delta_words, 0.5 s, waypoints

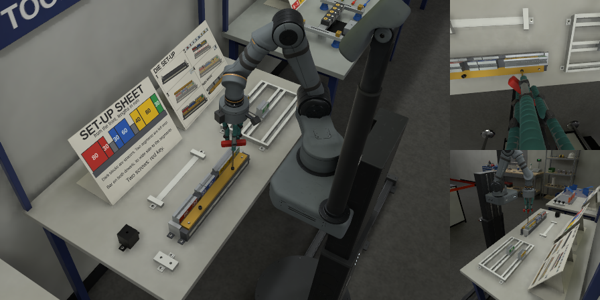R 33 1247 1196, 0 100 0, -12 0 99, 27. Base. Camera 2295, 0 73 68, 100 0 0

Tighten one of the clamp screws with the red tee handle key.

R down 6 close 10 B500500500
